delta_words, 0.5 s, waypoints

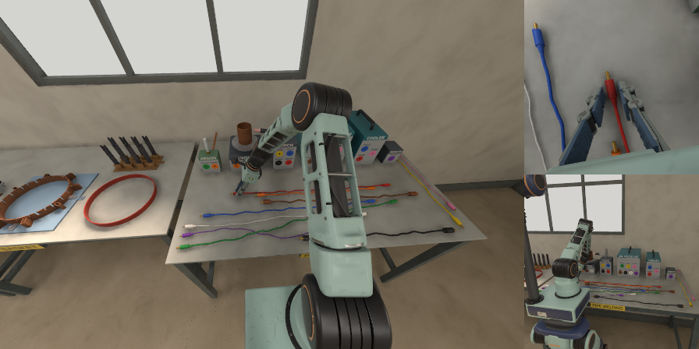R -115 677 538, -42 91 -4, -7 1 100, 27. Base. Head -4 46. Camera 1482, 0 72 70, 100 0 0

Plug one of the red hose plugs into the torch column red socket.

R down 1 close 27 B500500500 E501500
